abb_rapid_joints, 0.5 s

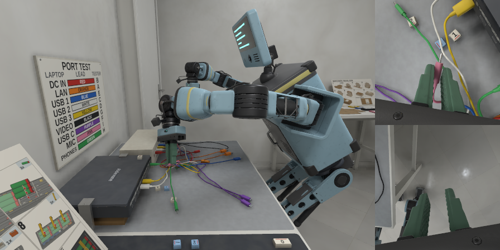R joints 147 49 -90 100 -73 102 -148, 511 -260 207, 3 2 -100, 35 -94 0, 23. L joints 140 40 -109 85 85 -100 87, 592 346 85, 0 41 -91, 71 -64 -30, 11. Torso joints 304. Base. Camera 513 1049 398, 2 -97 -25, -100 -2 -3
T_ROB_R: MoveAbsJ [146.5,48.8,-90.3,99.5,-72.9,102.2,-147.8], vmax, fine, tool0;
T_ROB_R: g_MoveTo 23.0;
T_ROB_L: MoveAbsJ [139.7,39.8,-108.7,84.9,85.1,-99.8,86.8], vmax, fine, tool0;
T_ROB_L: g_MoveTo 11.1;
Set_torso [304.4];
Set_base [0.0,0.0,0.0];

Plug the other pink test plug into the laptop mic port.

T_ROB_R: MoveAbsJ [146.6,48.7,-90.2,99.4,-72.8,102.3,-147.8], vmax, fine, tool0;
T_ROB_L: MoveAbsJ [140.4,37.9,-111.8,90.1,73.8,-90.6,56.2], vmax, fine, tool0;
T_ROB_L: g_MoveTo 0.0;
Set_torso [303.3];
